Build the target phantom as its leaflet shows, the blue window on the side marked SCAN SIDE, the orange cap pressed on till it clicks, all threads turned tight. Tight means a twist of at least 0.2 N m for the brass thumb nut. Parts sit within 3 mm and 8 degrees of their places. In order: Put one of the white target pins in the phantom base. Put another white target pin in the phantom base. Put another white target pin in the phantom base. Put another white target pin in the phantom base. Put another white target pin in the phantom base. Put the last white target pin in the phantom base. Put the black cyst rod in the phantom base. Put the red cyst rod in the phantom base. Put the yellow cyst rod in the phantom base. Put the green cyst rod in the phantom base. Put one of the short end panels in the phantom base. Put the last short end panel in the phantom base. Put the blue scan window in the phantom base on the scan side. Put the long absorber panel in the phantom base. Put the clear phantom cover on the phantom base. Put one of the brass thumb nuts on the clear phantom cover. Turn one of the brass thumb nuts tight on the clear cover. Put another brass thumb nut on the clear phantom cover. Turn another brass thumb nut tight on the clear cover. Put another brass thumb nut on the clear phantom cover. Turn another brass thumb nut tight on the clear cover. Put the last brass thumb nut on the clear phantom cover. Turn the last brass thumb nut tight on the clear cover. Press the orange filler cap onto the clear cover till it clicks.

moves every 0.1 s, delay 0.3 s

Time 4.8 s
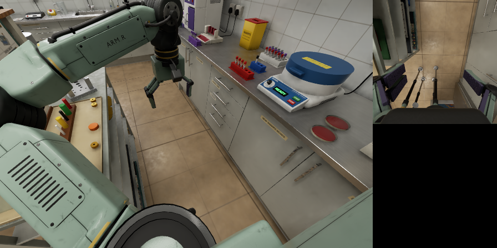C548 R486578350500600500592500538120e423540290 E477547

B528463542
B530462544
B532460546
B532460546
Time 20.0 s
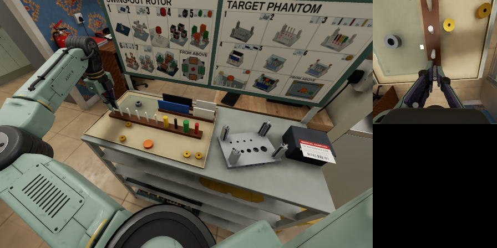C548 R415606375500600500462500407007e413563286 E477547

R501481500
R503467499
R506456498e508475503
R516452494e509471502
R526456491
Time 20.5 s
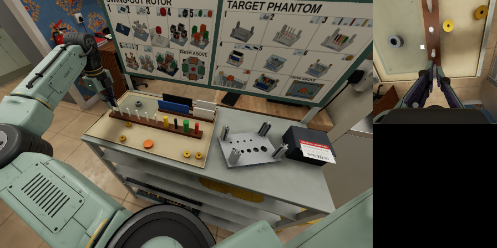C548 R415601374500600500462500407007e414560287 E477547

R536466488
R543474486
R547483484e502488496
R550490484e502490497
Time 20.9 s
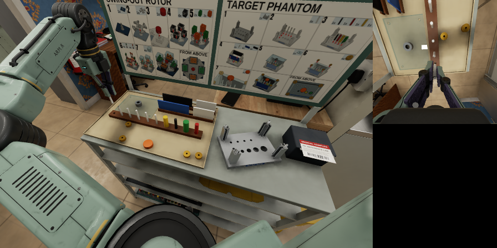C548 R423581372500600501462500407007e417550286 E477547

R551496483e502494499
R552499483e502496500
R552500483e504495503
R551500483e506494506
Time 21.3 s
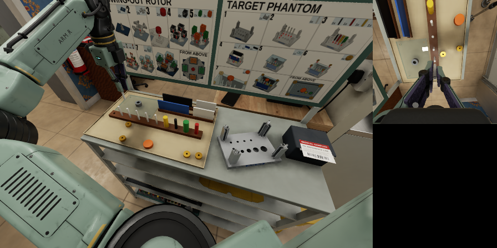C548 R444575365499600501462500408007e417546285 E477547

R551501483e507494508
R553501483e509492510
R553500483e512491512
R551500484e514491513
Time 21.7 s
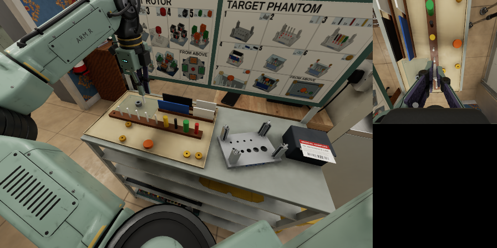C548 R465574357499600500462500407007e420543286 E477547

R551501484e516490515
R551501483e518489516
R552501482e521488517
R552501483e523496524
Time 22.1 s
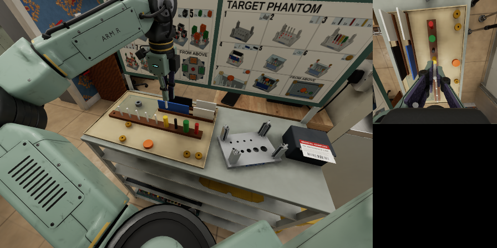C548 R487574350499600500462500407007e425539292 E477547

R552501484e525503530
R552502484e527502529
R552502483e531505531
R551503483e533503528
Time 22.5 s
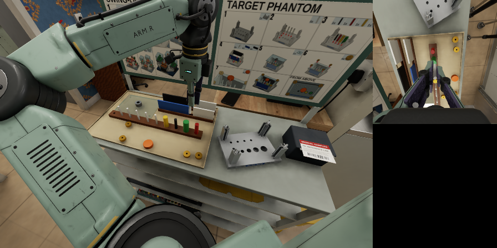C548 R510575343499600500462500407007e435536301 E477547

R550505483e535499524
R546507485e535506525
R534508489e527510521
R521510493
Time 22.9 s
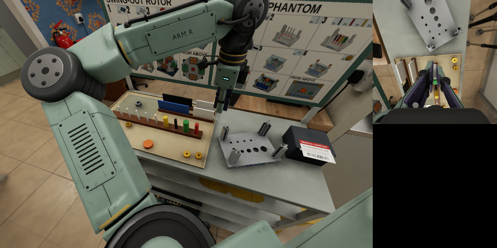C548 R532576335499600500462500407007e450537313 E477547

R509509497
R503508499
R500505500
R499502500
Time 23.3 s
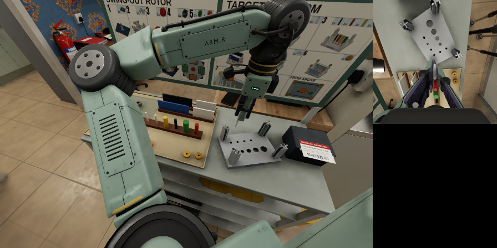C548 R544580331500600500462500407007e458540319 E477547

hold
R500500500
hold
hold
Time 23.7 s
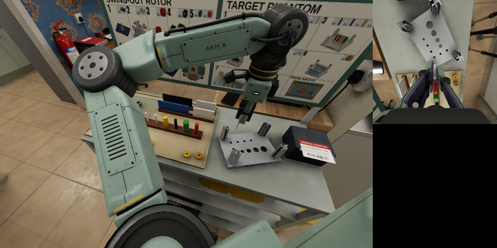C548 R545582331500600500462500407007e457540319 E477547

R501508501
R501518502
R500529502
R500534501e496513504
R500534500e497512503
R500528500e497511503
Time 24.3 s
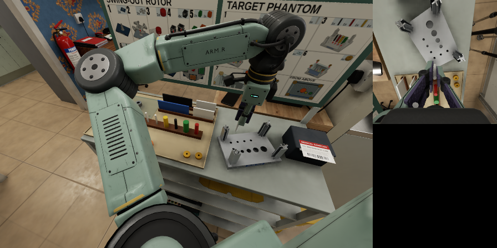C548 R545587331500600500462500407007e457544321 E477547

R500522500e498510503
R500516500e499506502
R500513499
R499511500
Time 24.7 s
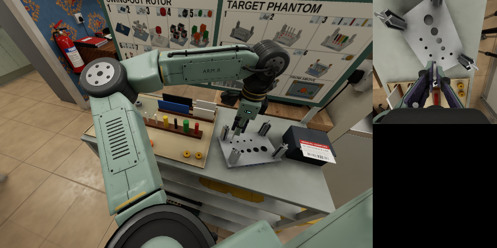C548 R545600331500600500462500407007e456549322 E477547

R500507500
R500502500
hold
hold
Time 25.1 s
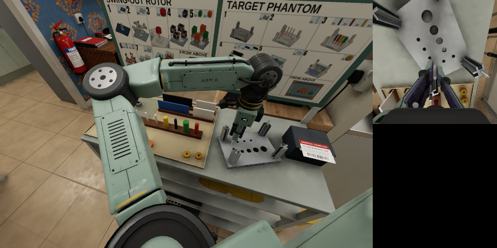C548 R545606331500600500462500407007e455551323 E477547

R500500500500500500510
R500500500500500500509
hold
hold
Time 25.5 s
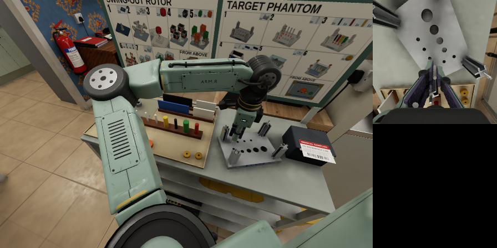C548 R545606331500600500462500407007e455551323 E477547

R500495500
R500486500
R500472500
R499457501e504480493
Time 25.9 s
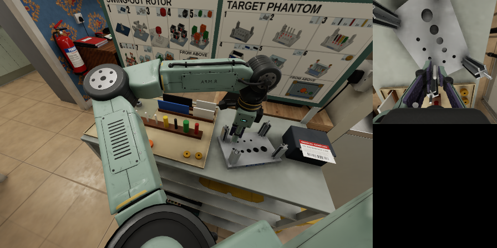C548 R545605331500600500462500407016e455551323 E477547

R493450502e500478490
R483452505500499501500e493482488
R470464510500498501500e482489485
R458479515500497500500e471500483
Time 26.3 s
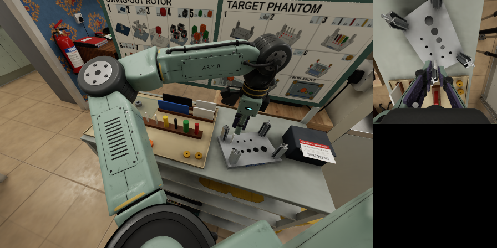C548 R544589332500600500462500407016e455544320 E477547

R450492517499496500500e464508481
R445498519499496500500e462512479
R445500518500496501500e465512479
R446500518500496501500e469512479
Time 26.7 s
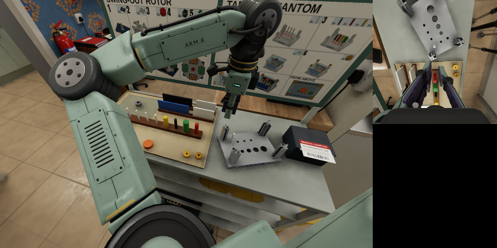C548 R528578337500600500466500406016e444543313 E477547

R446500518500496501500e471503473
R446501518500496501500e474496469
R446500518500496501500e478499473
R447500518500496501500e481506479
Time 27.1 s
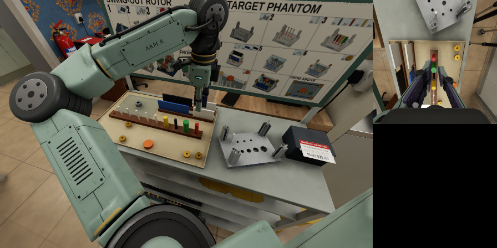C548 R504578345500600500471500404016e430547303 E477547

R446500518500496500500e484500477
R447500517501496500500e487492475
R446500518501496501500e489496480
R445502519500496501500e491503487
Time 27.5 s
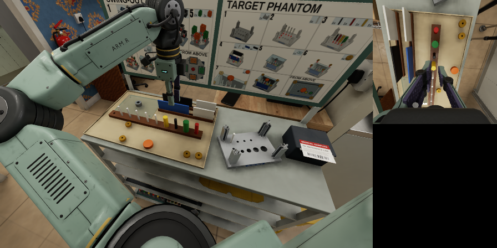C548 R481578353501600499477499403016e422547292 E477547

R446504519500496501500e492508491
R447505518501496501500e494507494
R448507517501496501500e495507496
R448511517500496501500e496508499
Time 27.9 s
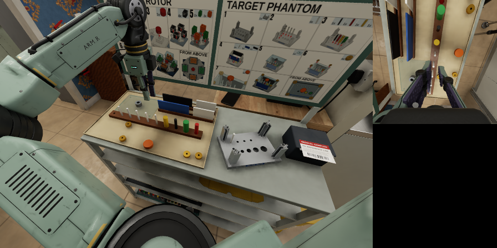C548 R458579361500600499483499401016e417548286 E477547

R449517517500496501500e496511501
R455524516501496500500e497506499
R465527513e498502497
R480525507501499501500e498502499
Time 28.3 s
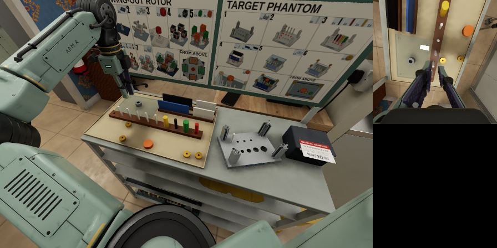C548 R436583368500600499489499401016e415551285 E477547

R494519503
R500513501
R500507501
R500503500
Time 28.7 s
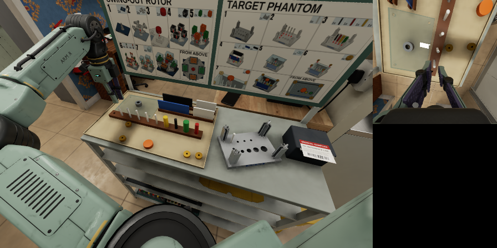C548 R426593371500600500491500400016e415552284 E477547

R501502500
hold
hold
hold
